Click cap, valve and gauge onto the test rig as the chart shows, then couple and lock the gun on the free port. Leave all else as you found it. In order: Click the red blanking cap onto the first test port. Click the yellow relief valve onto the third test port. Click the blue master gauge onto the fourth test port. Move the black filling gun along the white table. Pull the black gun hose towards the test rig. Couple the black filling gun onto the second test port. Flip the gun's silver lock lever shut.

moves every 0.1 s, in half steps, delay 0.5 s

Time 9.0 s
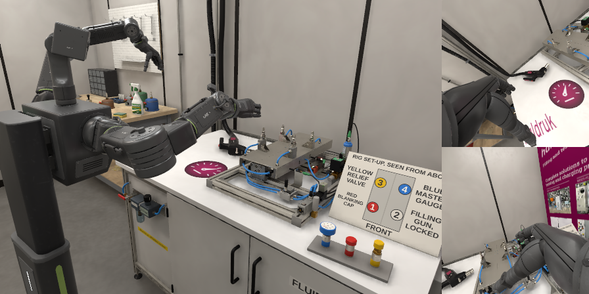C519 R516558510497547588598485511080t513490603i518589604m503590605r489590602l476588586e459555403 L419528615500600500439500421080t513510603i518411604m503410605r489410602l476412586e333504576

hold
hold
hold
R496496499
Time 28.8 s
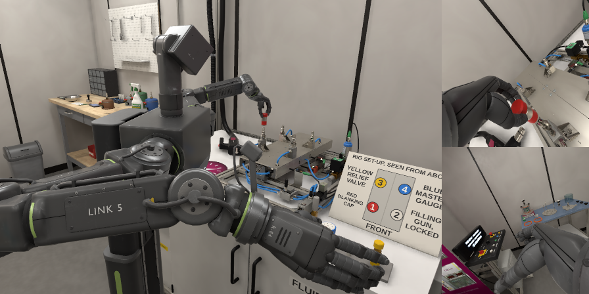C519 R538560334579542544548500412080t513490603i518589604m503590605r489590602l476588586e418556338 L552585618511599510425515435025t514481605i520443605m506442605r491464547l482465543e458560580

hold
hold
L501506498t501472490i498513496m499514495l500500501
L501514498t503462482i498519493m499519491
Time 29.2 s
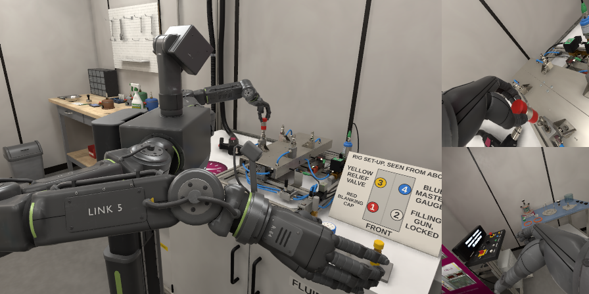C519 R538560334579542544548500412080t513490603i518589604m503590605r489590602l476588586e418556338 L552590618510599509425514435025t514481605i520443605m506442605r491464547l482465543e457561580

L498522499t503461481
L498524499t504460480i497520492m499522490l501500500
L500526500
L500526500
L500524500
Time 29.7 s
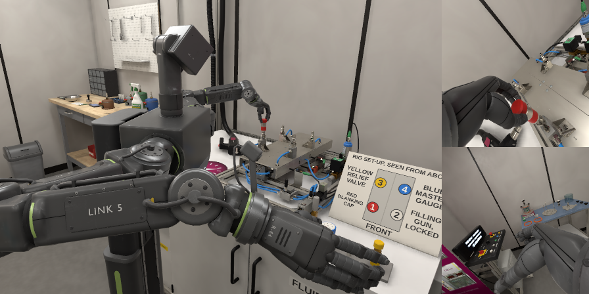C519 R538560334579542544548500412080t513490603i518589604m503590605r489590602l476588586e418556338 L552591617510599509425514435024t514480605i520444605m506443605r491464547l481465543e457561580

L499524502
L500528503t508460480i496518493e502512501
L501532506
Lt507461480m495522490
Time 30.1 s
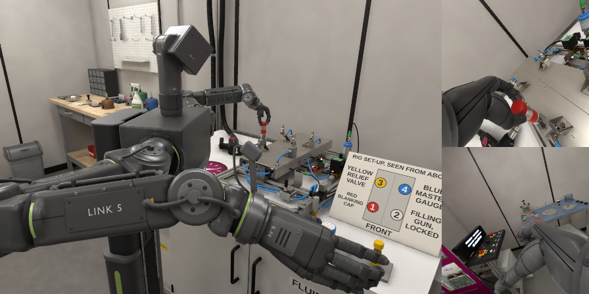C519 R538560334579542544548500412080t513490603i518589604m503590605r489590602l476588586e418556338 L552596617510599509425514435024t511480605i522445605m510443605r491464547l482465543e457561580

hold
L502518507
L502508507
L501496506
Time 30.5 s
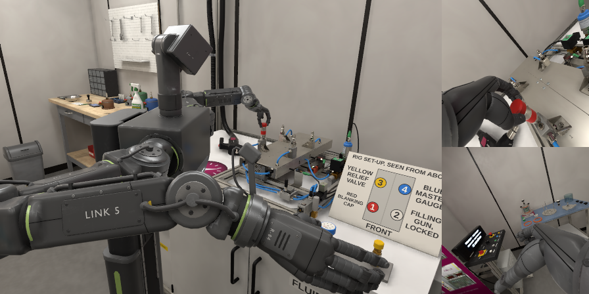C519 R537561333579542544548500412080t513490603i518589604m503590605r489590602l476588586e418556338 L552596617511599510425515435023t511479604i522445605m510441605r491464547l482465543e457562580

L499488504
L500488503
hold
L499490502
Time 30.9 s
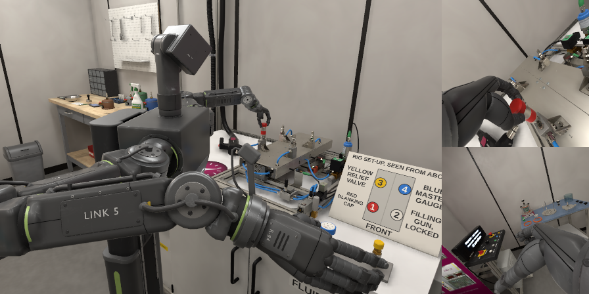C519 R537561333579542544548500412080t513490603i518589604m503590605r489590602l476588586e418556338 L552596617511599510425515435023t510479604i522444605m511441605r491464547l482465543e457563580

hold
hold
Lt503478493i497509497m496511496
Lt500499500i500500501m500501500
